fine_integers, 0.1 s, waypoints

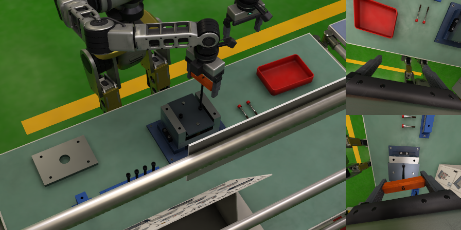R 493 -25 1156, 0 0 -100, 99 17 0, 89. L 371 224 1131, 0 0 -100, -11 -99 0, 110. Base. Camera 1295 -699 2374, -49 35 -80, 56 83 2
49335,-2547,115604,20235,24009,-70,8942,37059,22352,113145,31368,-1682,-1,10980,0,0,0

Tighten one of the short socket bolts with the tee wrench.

49407,-2574,115629,27442,15203,62,7943,37063,22334,113149,31330,-1673,-10,10980,-1,6,8
